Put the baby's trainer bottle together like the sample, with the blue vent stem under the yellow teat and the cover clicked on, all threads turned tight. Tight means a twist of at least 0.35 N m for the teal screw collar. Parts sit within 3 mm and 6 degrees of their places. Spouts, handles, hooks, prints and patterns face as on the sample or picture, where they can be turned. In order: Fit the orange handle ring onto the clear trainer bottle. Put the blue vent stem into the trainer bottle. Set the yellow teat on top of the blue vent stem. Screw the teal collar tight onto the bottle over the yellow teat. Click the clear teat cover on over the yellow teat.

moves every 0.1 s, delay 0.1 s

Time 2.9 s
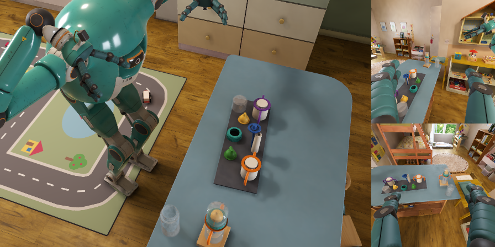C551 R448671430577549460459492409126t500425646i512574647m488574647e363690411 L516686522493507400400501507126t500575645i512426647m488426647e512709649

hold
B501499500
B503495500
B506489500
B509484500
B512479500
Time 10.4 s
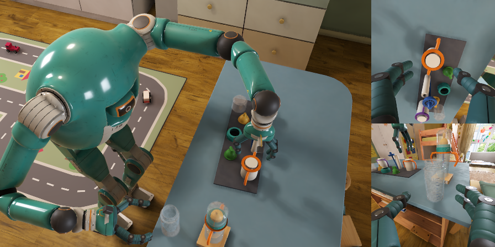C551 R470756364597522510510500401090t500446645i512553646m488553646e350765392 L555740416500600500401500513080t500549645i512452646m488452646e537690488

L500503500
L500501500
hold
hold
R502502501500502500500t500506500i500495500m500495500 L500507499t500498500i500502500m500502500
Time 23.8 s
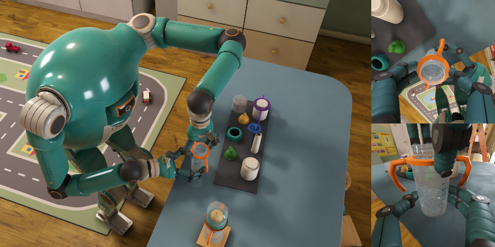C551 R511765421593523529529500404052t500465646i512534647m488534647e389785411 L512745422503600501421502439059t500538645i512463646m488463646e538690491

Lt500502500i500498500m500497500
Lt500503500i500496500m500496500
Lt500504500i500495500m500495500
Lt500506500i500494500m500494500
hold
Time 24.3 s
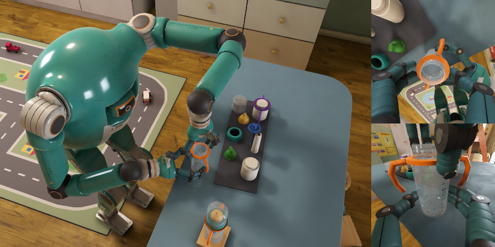C551 R511765421593523529529500404052t500465646i512534647m488534647e389785411 L512745422503600501422502438067t500543646i512458647m488458647e538690491

hold
hold
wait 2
L500494500
L501487501500499500500
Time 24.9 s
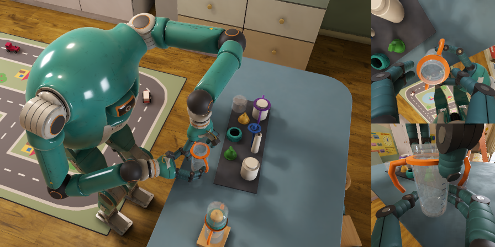C551 R511765421593523529529500404052t500465646i512534647m488534647e389785411 L512745422503600501422502438075t500546646i512455647m488455647e538690491

L507479504
L516475508499499500500t500496500i500504500m500504500
L528477513498499500500t500495500i500505500m500505500
L537483519498499500500t500495500i500505500m500505500
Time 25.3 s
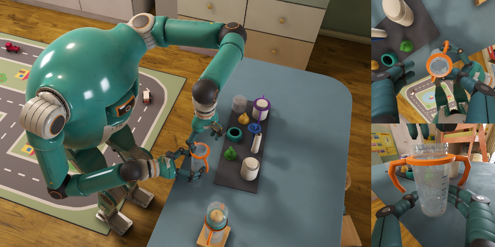C551 R511765421593523529529500404052t500465646i512534647m488534647e389785411 L517736425503600499422502437072t500545646i512456647m488456647e539686494

L541488522497499500500t500499500i500501500m500501500
L543491522497498500500t500496500i500504500m500504500
L544492521497498499500t500498500i500502500m500502500
L543494521497498499500t500497500i500503500m500503500
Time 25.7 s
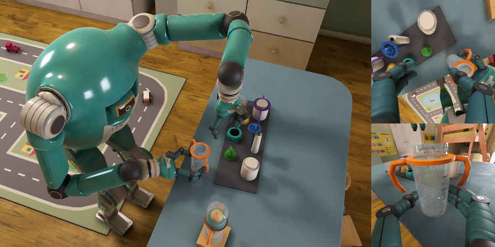C551 R511765421593523529529500404052t500465646i512534647m488534647e389785411 L536731434503600495424499435064t500541646i512460647m488460647e542685508

L542496521497498500500t500499500i500501500m500501500
L541499521498499500500
L536504518498499499500e500500519
L528509514498499499500
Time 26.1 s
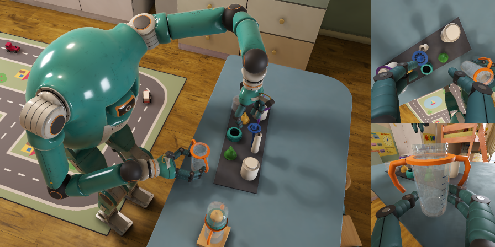C551 R511765421593523529529500404052t500465646i512534647m488534647e389785411 L554729443503600491425496433061t500539646i512462647m488461647e543686520

L516511508
L505510503
L500506500
L500503500
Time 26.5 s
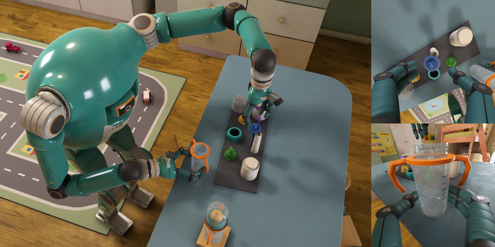C551 R511765421593523529529500404052t500465646i512534647m488534647e389784411 L560734446504599490426496433061t500539646i512462647m488461647e543687524

hold
hold
hold
L500506499t500498500i500502500m500502500
L500513499t500494499i500504499m500504499
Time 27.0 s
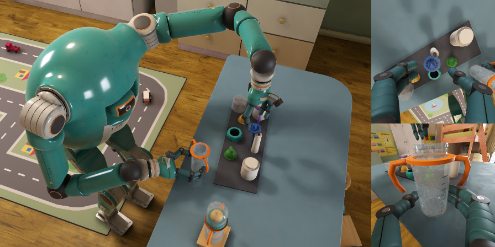C551 R511765421593523529529500404052t500465646i512534647m488534647e389784411 L560734446504599490426496433061t500539646i512462647m488461647e543687525

L500519500t500498500i500502500m500502500
L500521500t500494500i500505500m500505500
L500518500t500502500i500500501m500500501
L500512500t500502500i500499500
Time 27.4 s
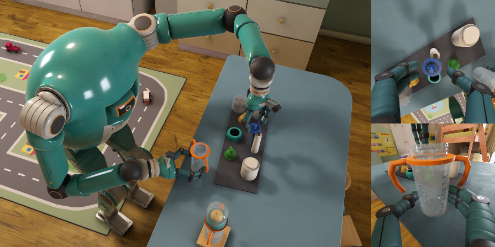C551 R511765421593523529529500404052t500465646i512534647m488534647e389784411 L560741446504599490426496433054t500535645i512465646m488464646e544691525

L500506500i500498500m500498500
L500503500
hold
hold
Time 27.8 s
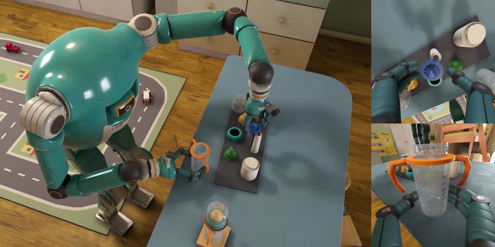C551 R511765421593523529529500404052t500465646i512534647m488534647e389784411 L560745446504599490426496433056t500537645i512464647m488464647e544692525

Lt500496500i500504500m500504500
Lt500495500i500505500m500505500
Li500505500m500505500
Lt500495500i500505500m500505500
Lt500495500i500505500m500505500
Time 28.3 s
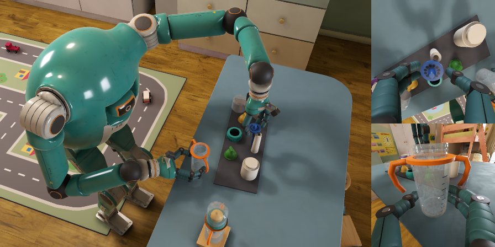C551 R511765421593523529529500404052t500465646i512534647m488534647e389784411 L560745446504599490426496433048t500533645i512468647m488468647e544692525

Lt500495500i500505500m500505500
Lt500495500i500505500m500505500
Lt500501500i500501500m500501500
Lt500496499i500503499m500503499
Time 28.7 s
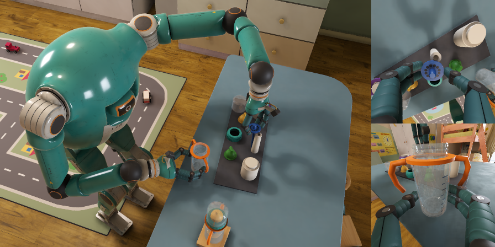C551 R511765421593523529529500404052t500465646i512534647m488534647e389784411 L560745446504599490426496433040t500529646i512472647m488472647e544692525

Lt500492497i500506498m500506498
Lt500487497i500508498m500508498
hold
Lm500508498
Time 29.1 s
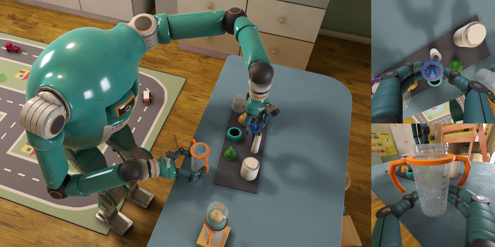C551 R511765421593523529529500404052t500465646i512534647m488534647e389784411 L560745446504599490426496433038t500528645i512474646m488473646e544692525

Li500508498
Li500509498m500509498
L500499500
L500493500
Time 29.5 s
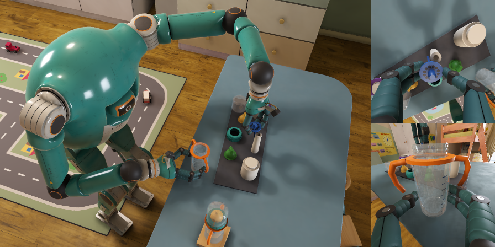C551 R511765421593523529529500404052t500465646i512534647m488534647e389784411 L560745446504599490426496433034t500525645i512475646m488474646e544692525

L500484500
L500470500
L500458500
L499451499
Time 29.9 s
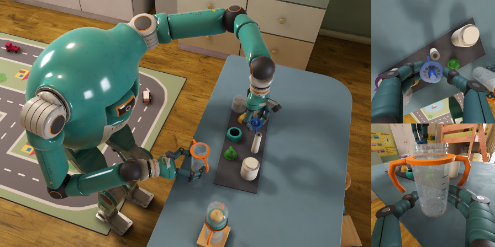C551 R511765421593523529529500404052t500465646i512534647m488534647e389784411 L560738446504599490426496433034t500526645i512475646m488475646e544689525

L498449499
L497449499
L496449498
L494449496501500501500e491470486
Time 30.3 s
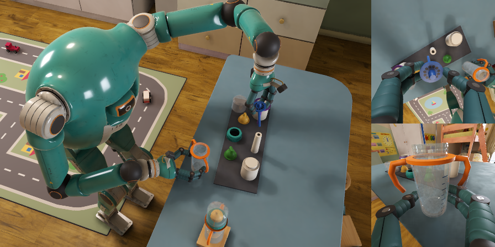C551 R511765421593523529529500404052t500465646i512534647m488534647e389784411 L559715446504599489426496433034t500526645i512475646m488475646e542680521

L491450495e486460487
L482455491501500500500e483458488
L473463487502501500500e483465485
L465471483502501501500e482469483
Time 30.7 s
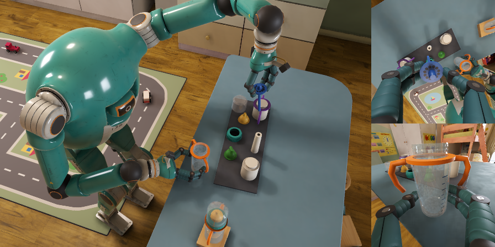C551 R511765421593523529529500404052t500465646i512534647m488534647e389785411 L554694443503599490426496433034t500526645i512475646m488475646e536664516

L461478480502501502500e484477480
L458478479502502502500e485482477
L458478479502502502500
L458479478502502502500t500490497i500507499
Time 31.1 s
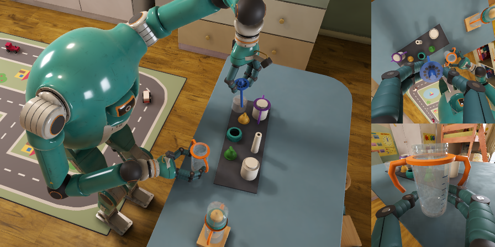C551 R511765421593523529529500404052t500465646i512534647m488534647e389785411 L537682435501600494424496435034t500526645i512475646m488475646e529653507

L458482479
L462495481501502501500
L468511484502502502500
L479528489
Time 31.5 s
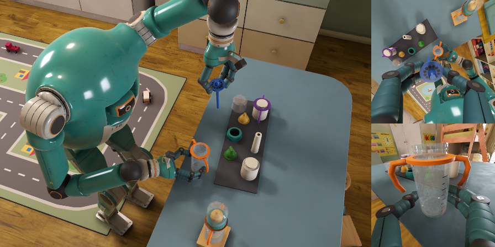C551 R511765421593523529529500404052t500465646i512534647m488534647e389785411 L519676426499600496422496437034t500526645i512475646m488475646e522648496

L489540494e510512502
L496545498e513514506
L497545499e513516505
L498543499e513518504
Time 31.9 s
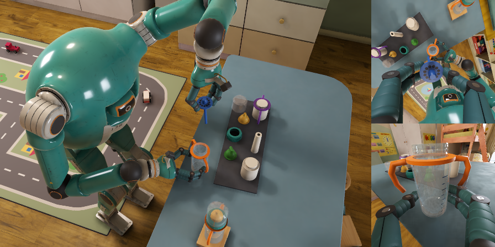C551 R511765421593523529529500404052t500465646i512534647m488534647e389785411 L513691423497600498422496438034t500526645i512475646m488475646e525653495

L499542499e511517502
L500540500e509514502
L500541500e510518500
L500539500e511522499
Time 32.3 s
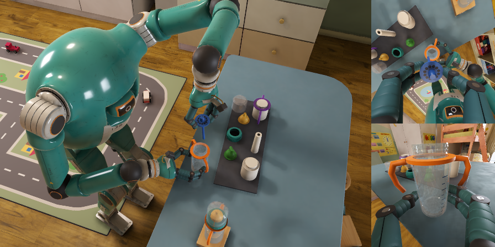C551 R511765421593523529529500404052t500465646i512534647m488534647e389785411 L512710422497600498422496438034t500526645i512475646m488475646e530660496

L500539500
L500536500500501500500
L499533500
L499525500
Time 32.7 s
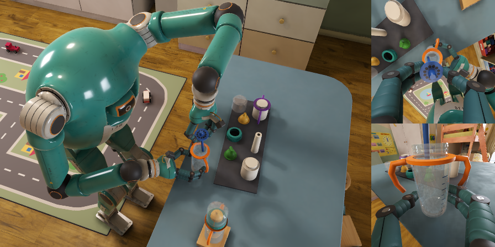C551 R511765421593523529529500404052t500465646i512534647m488534647e389785411 L512727422497600498422496438034t500526645i512475646m488475646e534669495

L500515500
L501507500
L501503500
hold
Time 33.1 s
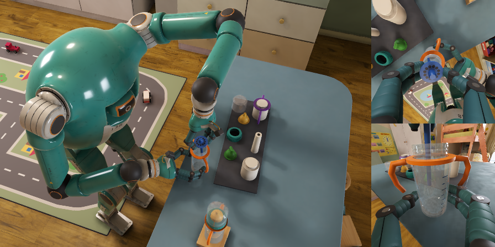C551 R511765421593523529529500404052t500465646i512534647m488534647e389785411 L512735422497600498422496438034t500526645i512475646m488475646e536673495

hold
L499501500498500502500
L499503500497500503500
L500506501496500504500
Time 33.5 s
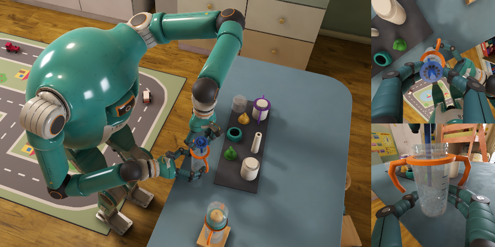C551 R511765421593523529529500404052t500465646i512534647m488534647e389785411 L512735422496600496422495438034t500526645i512475646m488475646e536674495

L500507501495500505500
L500505500496500504500
L500504500497500502500
L500505500
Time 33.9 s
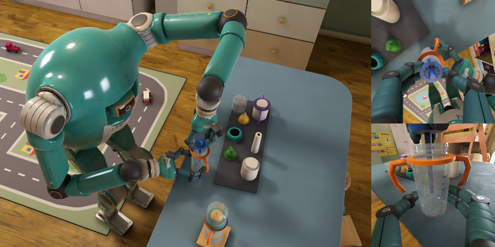C551 R511765421593523529529500404052t500465646i512534647m488534647e389785411 L512738422490599490422486439034t500526645i512475646m488475646e538677499

L500509500500500501500m500507499
L499512500
L499514499
R501500500 L499514499
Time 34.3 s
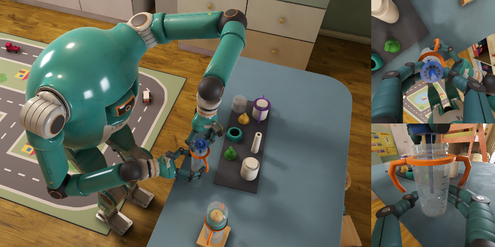C551 R511765421593523529529500404052t500465646i512535647m488534647e389785411 L512738422490599489423485439033t500527645i512477645m488476645e539678500

hold
L498514499
hold
L498513499
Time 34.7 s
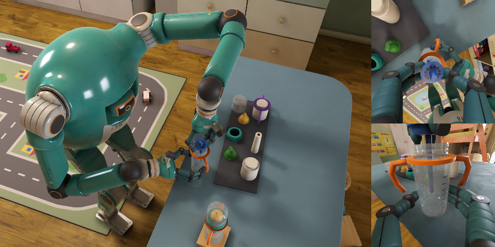C551 R511765421593523528529500404052t500465646i512535647m488534647e389785411 L512739422491599489422486438033t500527645i512477645m488477644e539678500

L498508499
L498503499
L499500499
L499498500
L500497500i500508498m500508498
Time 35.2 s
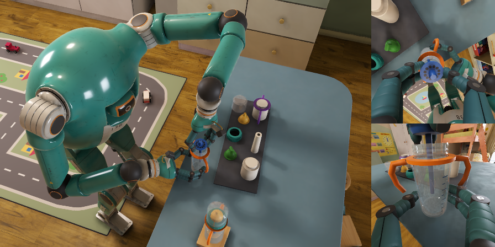C551 R511765421593523529529500404052t500465646i512535647m488534647e389785411 L512738422490599490422486439034t500526645i512476646m488475646e539678499

L500497500
hold
hold
hold
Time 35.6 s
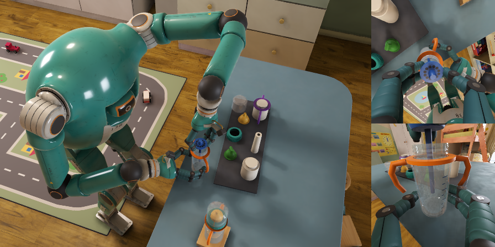C551 R511765421593523529529500404052t500465646i512535647m488534647e389785411 L512737422489599489422485439033t500526645i512476646m488475646e539677500

L500503499e499498499
L499505498
L499507499
L500509499
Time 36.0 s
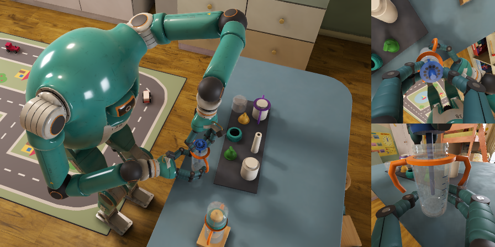C551 R511765421593523529529500404052t500465646i512535647m488534647e390785411 L511738422489599489422485439033t500526645i512476646m488476646e538677500

L500512500
L500514500
L499514499
hold
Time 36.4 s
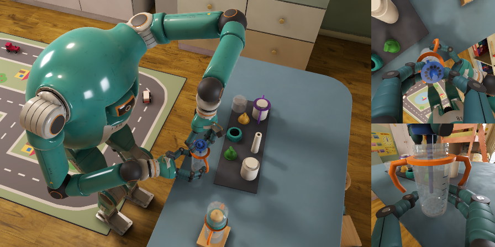C551 R511765421593523528529500404052t500465646i512535647m488534647e389785411 L512739422490599489422486439033t500528645i512478644m488478643e538677499

L499513499i500504501m500504502
hold
L499512499
L499508499
L499503499
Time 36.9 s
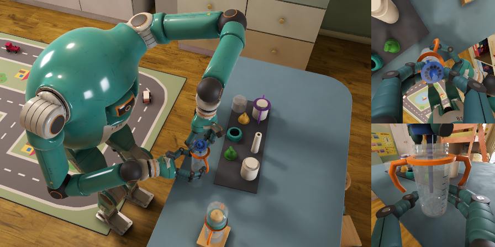C551 R511765421593523528529500404052t500465646i512535647m488534647e389785411 L512739422491599489422486439033t500528645i512478644m488478644e538677499

L499500499
L500498500
L500498500i500507498m500507498
L500498500
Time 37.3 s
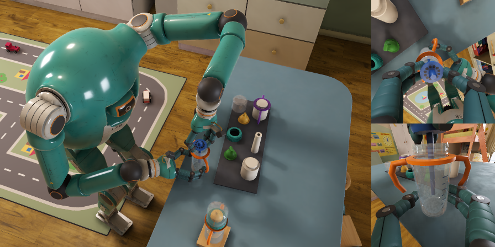C551 R511765421593523529529500404052t500465646i512535647m488534647e389785411 L511738422489599490422485439034t500526645i512476646m488475646e538677499

hold
hold
hold
L500501500501500499500
L500501500502500498500
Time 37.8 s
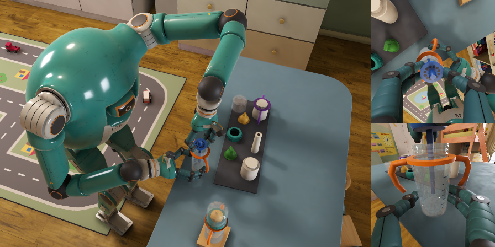C551 R511765421593523529529500404052t500465646i512535647m488534647e390785411 L511737422489599489422485439033t500526645i512476646m488476646e538677499

L500502500503500496500
L501503500505500494500
L500503500505500494500
L500503500504500495500t500491498i500508498m500509498
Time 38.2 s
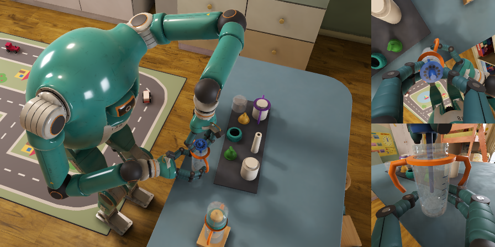C551 R511765421593523529529500404052t500465646i512535647m488534647e390785411 L512738422495600494422492438033t500526645i512476646m488476646e537676496

L500502500503500497500
L500501500t500493498i500506498m500507498
L500501500501500499500t500497500i500502500m500502500
Lt500500499i500499500m500499500
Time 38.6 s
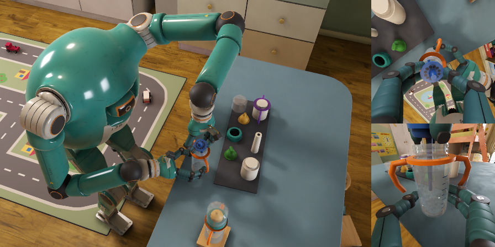C551 R511765421593523529529500404052t500465646i512535647m488534647e390785411 L512739422500600499422499438033t500527645i512476646m488476646e536675493

Lt500501499i500497500m500497500
Lt500501499i500497500m500497500
Lt500501500
Lt500504500i500494500m500496500
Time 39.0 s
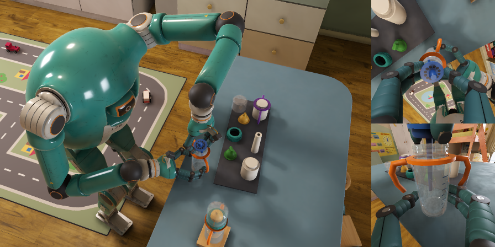C551 R511765421593523529529500404052t500465646i512535647m488534647e390785411 L512739422500600499422500438038t500529645i512474646m488474646e535674493

L500502500i500493501m500496501
L500503500t500504501i500493501m500495501
L500503500t500505500i500494500m500494500
L500503500i500497500
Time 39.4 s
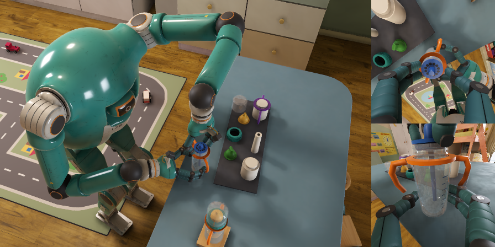C551 R511765421593523529529500404052t500465646i512535647m488534647e390785411 L512740422500600499422500438046t500532645i512468647m488470647e536675492

Lm500497500
Lt500501500
hold
hold
L500493500
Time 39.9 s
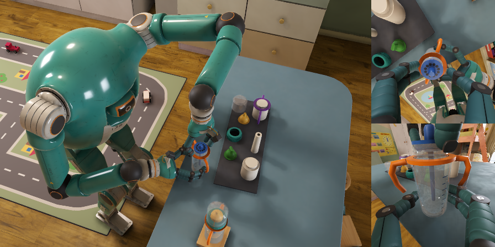C551 R511765421593523529529500404052t500465646i512535647m488534647e390785411 L512740422500600499421500438054t500536645i512465646m488465647e536675492

L501485501500499500500
L504480504500495500500
L508479509500490499500t500496500i500504500m500504500e498485510
L511485513500485498500t500495500i500505500m500505500
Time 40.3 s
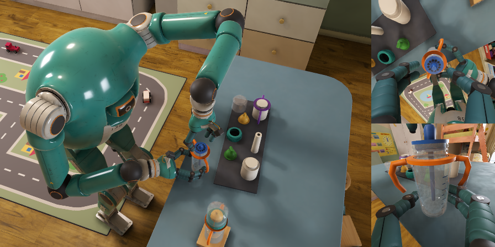C551 R511765421593523529529500404052t500465646i512535647m488534647e389785411 L513734423501600499425500434054t500536645i512465646m488465647e535673494

L513493516500483497500i500505500m500505500
L514499517501482497500t500498500i500501500m500502500
L514501516501482497500t500495499i500504499m500504499
L514503516500482497500t500498500i500502500m500502500
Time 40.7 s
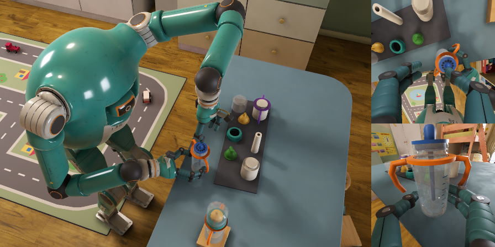C551 R511765421593523529529500404052t500465646i512535647m488534647e389785411 L519731430505600501445503417045t500532645i512470647m488470647e536668501

L514504516500482497500t500495499i500505499m500505499
L514506516501482497500t500501501i500499501m500500501
L514507516501482497500
L514507516500482497500
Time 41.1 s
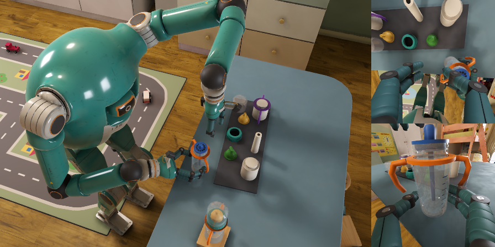C551 R511765421593523529529500404052t500465646i512535647m488534647e389785411 L525733437509600503470506405039t500529645i512472646m488472646e537668507

L514507516500482497500i500499500m500499500e500496513
L514508517501482497500e500497512
L514507516500482497500
L514508516500482497500
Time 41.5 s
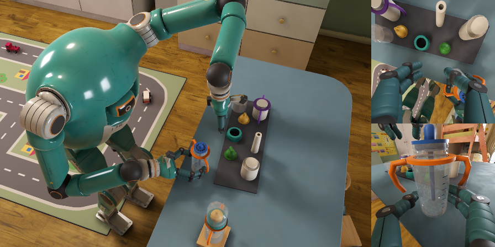C551 R511765421593523529529500404052t500465646i512535647m488534647e389785411 L531736445512599507498507400042t500530646i512471647m488471647e537667513

L514508516500482497500
L514508516501482497500
L514508516501482497500
L514508516500482497500
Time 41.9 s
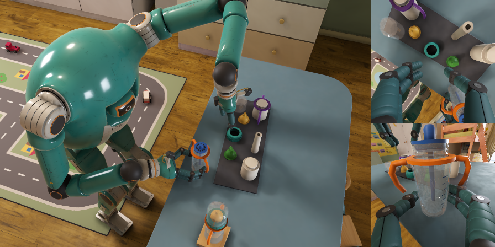C551 R511765421593523529529500404052t500465646i512535647m488534647e390785411 L538740452514598511526507404042t500530646i512471647m488471647e538669518

L514508516500483497500
L514509516500482497500
L514509516500482497500
L514510516501482497500e500501507
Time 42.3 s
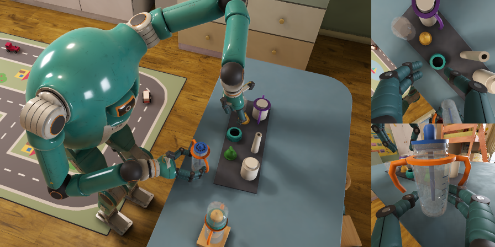C551 R511765421593523529529500404052t500465646i512535647m488534647e389785411 L544744459514598515552505415042t500530646i512471647m488471647e539670523

L514510516501482497500
L514511515500482497500
L514513515500483497500
L513514515500484497500
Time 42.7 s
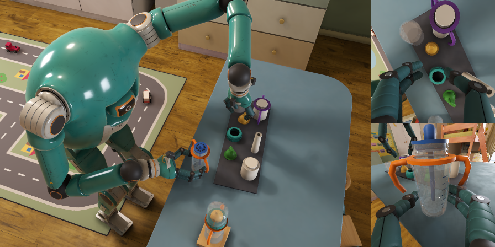C551 R511765421593523529529500404052t500465646i512535647m488534647e389785411 L550749466514597519573503432042t500530646i512471647m488471647e539672526

L511515513500485498500
L508514509500490498500
L504512505501495499500
L501507502
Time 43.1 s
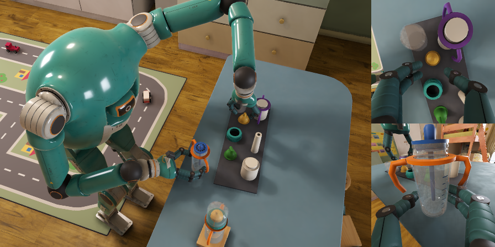C551 R511765421593523529529500404052t500465646i512535647m488534647e389785411 L555755472513597522585501447042t500530646i512471647m488471647e540675529

L501504500
hold
hold
hold
L500504501
